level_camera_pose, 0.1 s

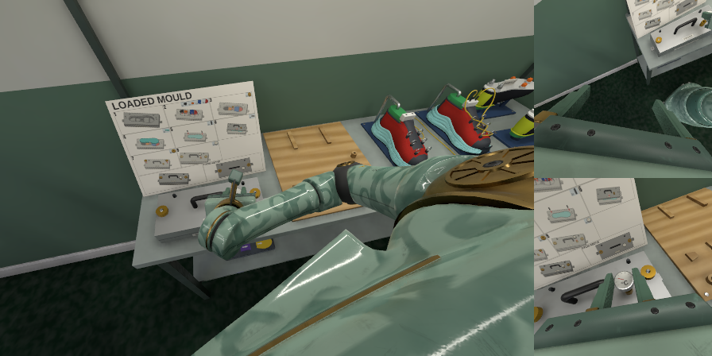R -85 486 331, -4 57 82, 100 -1 5, 32. L -449 194 -15, -15 83 54, 89 36 -30, 110. Base. Head -37 52. Camera 592, 0 79 62, 100 0 0
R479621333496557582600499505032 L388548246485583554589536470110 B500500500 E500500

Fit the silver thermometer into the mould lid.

R479623332496557582600499505022
